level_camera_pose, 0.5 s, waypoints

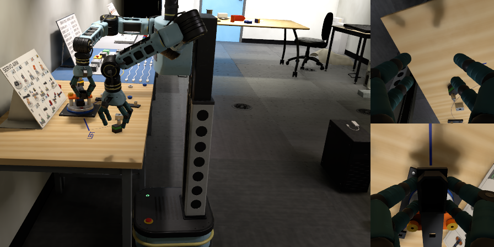R -445 549 1688, -4 100 -1, -92 -4 -38, 30, tips 18 -23 130, 19 23 131, -19 23 131, -19 -23 131. L -231 538 1333, 4 98 17, -97 0 23, 54, tips 19 35 131, 19 -35 131, -19 -35 131, -19 35 131. Base. Camera 674, 2 37 93, 100 -6 0
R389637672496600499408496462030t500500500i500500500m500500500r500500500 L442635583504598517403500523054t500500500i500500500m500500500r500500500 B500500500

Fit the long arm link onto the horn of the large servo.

R389641672496600499408496461015t500519494i500470486m500471486r500530487 Lt500499500
